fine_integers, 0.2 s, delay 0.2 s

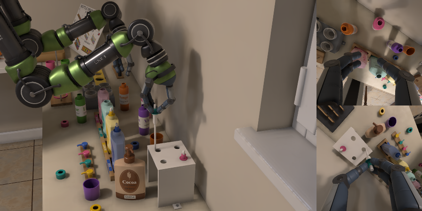R 554 -331 291, -9 7 -99, -80 59 12, 3, tips 0 -11 145, 12 11 146, -12 8 146. L 542 123 240, 0 0 -100, 40 -92 0, 37, tips 0 27 145, 12 -26 146, -12 -26 146. Base. Camera 281 -1305 812, 25 86 -45, 96 -27 0
55387,-33140,29090,13976,-27526,-1605,323,0,-1064,14468,1151,1094,14619,-1152,844,14624,54151,12265,24005,-30736,-6411,47,3656,0,2725,14550,1151,-2644,14641,-1152,-2638,14644,0,0,0

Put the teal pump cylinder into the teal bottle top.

52436,-22987,32660,14872,-26944,-1718,28,0,-341,14122,1151,528,14382,-1151,300,14406,54097,12332,24031,-30743,-6412,41,3699,0,2731,14545,1152,-2634,14641,-1152,-2648,14638,20,-5,0
